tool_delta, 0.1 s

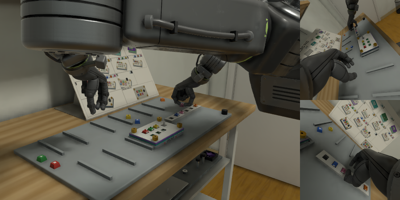R 124 314 940, 0 100 0, -79 0 61, 4, tips 14 27 90, 15 52 91, 5 36 62, -8 34 55, -18 32 50. L -124 222 639, 0 100 0, -32 0 -95, 21, tips 13 -23 104, 20 -56 106, 5 -57 105, -9 -34 55, -18 -33 50. Base. Camera 361, 1 30 95, 100 -3 0

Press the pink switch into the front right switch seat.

R500500501500500500501t500500500i500499500m500500500r500500500l500500499 L500500500500500500501t500500500i500500500m500500500r500500500l501500499 B500500500
